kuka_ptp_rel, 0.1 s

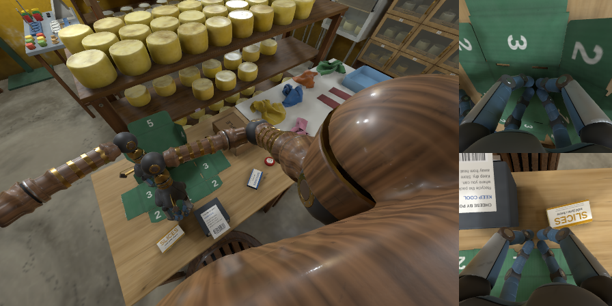R joints 29 53 -100 112 77 -96 43, 365 40 46, -42 3 -91, 65 70 -28, 16, tips 0 -18 179, 18 0 179, 0 18 179, -18 0 179. L joints 35 70 -106 98 80 -76 -71, 580 62 22, -19 -11 -98, 70 68 -21, 12, tips 0 14 177, 18 0 179, 0 -17 179, -17 0 178. Torso joints 378. Base. Camera 95 -37 819, 46 -29 -84, -53 -85 0

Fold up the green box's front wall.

R: PTP_REL {A1 -0.97, A2 -0.24, A3 0.30, A4 -1.04, A5 -0.22, A6 0.27, A7 -0.17}
R: GRIP(15.4)
L: PTP_REL {A1 -0.01, A2 -0.08, A3 -0.04, A4 -0.15, A5 -0.04, A6 0.05, A7 -0.12}
L: GRIP(21.1)
